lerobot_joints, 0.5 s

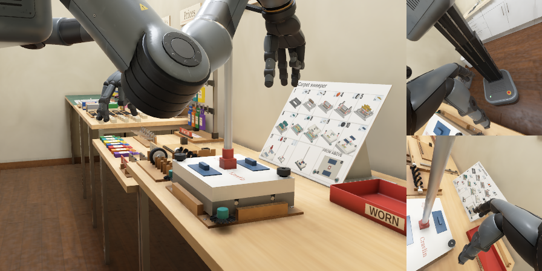R joints 13 39 -5 123 40 -87 11, 551 -265 1103, -1 0 -100, 95 31 -1, 96, tips 17 -13 122, 29 106 123, 6 107 125, -13 40 67. L joints 45 55 -53 116 105 -97 -93, 387 126 1014, -1 0 -100, 94 34 -1, 96, tips 17 13 122, 29 -106 123, 6 -107 125, -13 -40 67. Torso joints 796. Base. Camera -139 -831 1130, 64 75 -16, 76 -65 0
{"right_j1.pos": 12.7, "right_j2.pos": 38.6, "right_j3.pos": -5.1, "right_j4.pos": 122.7, "right_j5.pos": 40.4, "right_j6.pos": -86.9, "right_j7.pos": 11.4, "right_grip.pos": 100, "right_thumb_x.pos": 16.8, "right_thumb_y.pos": -12.9, "right_thumb_z.pos": 121.9, "right_index_x.pos": 29.1, "right_index_y.pos": 106.0, "right_index_z.pos": 123.5, "right_middle_x.pos": 5.6, "right_middle_y.pos": 107.0, "right_middle_z.pos": 124.6, "right_ring_x.pos": -13.1, "right_ring_y.pos": 40.1, "right_ring_z.pos": 67.0, "left_j1.pos": 44.8, "left_j2.pos": 54.8, "left_j3.pos": -53.3, "left_j4.pos": 116.5, "left_j5.pos": 105.4, "left_j6.pos": -96.5, "left_j7.pos": -93.0, "left_grip.pos": 100, "left_thumb_x.pos": 16.8, "left_thumb_y.pos": 12.9, "left_thumb_z.pos": 121.9, "left_index_x.pos": 29.1, "left_index_y.pos": -106.0, "left_index_z.pos": 123.5, "left_middle_x.pos": 5.6, "left_middle_y.pos": -106.9, "left_middle_z.pos": 124.6, "left_ring_x.pos": -13.1, "left_ring_y.pos": -40.1, "left_ring_z.pos": 67.0, "t1.pos": 796.0, "forward.pos": 0.0, "left.pos": 0.0, "turn_left.pos": 0.0}

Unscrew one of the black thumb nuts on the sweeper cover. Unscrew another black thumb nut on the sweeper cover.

{"right_j1.pos": 12.8, "right_j2.pos": 38.6, "right_j3.pos": -5.0, "right_j4.pos": 122.2, "right_j5.pos": 40.5, "right_j6.pos": -86.7, "right_j7.pos": 11.1, "right_grip.pos": 100, "right_thumb_x.pos": 16.8, "right_thumb_y.pos": -12.7, "right_thumb_z.pos": 121.9, "right_index_x.pos": 29.1, "right_index_y.pos": 105.9, "right_index_z.pos": 123.5, "right_middle_x.pos": 5.6, "right_middle_y.pos": 107.0, "right_middle_z.pos": 124.6, "right_ring_x.pos": -13.0, "right_ring_y.pos": 40.1, "right_ring_z.pos": 66.9, "left_j1.pos": 45.1, "left_j2.pos": 54.4, "left_j3.pos": -53.5, "left_j4.pos": 116.0, "left_j5.pos": 105.4, "left_j6.pos": -96.6, "left_j7.pos": -93.1, "left_grip.pos": 100, "left_thumb_x.pos": 16.9, "left_thumb_y.pos": 12.7, "left_thumb_z.pos": 121.9, "left_index_x.pos": 29.1, "left_index_y.pos": -106.0, "left_index_z.pos": 123.5, "left_middle_x.pos": 5.6, "left_middle_y.pos": -106.9, "left_middle_z.pos": 124.6, "left_ring_x.pos": -13.0, "left_ring_y.pos": -40.1, "left_ring_z.pos": 66.9, "t1.pos": 796.0, "forward.pos": 31.4, "left.pos": 0.0, "turn_left.pos": -1.0}
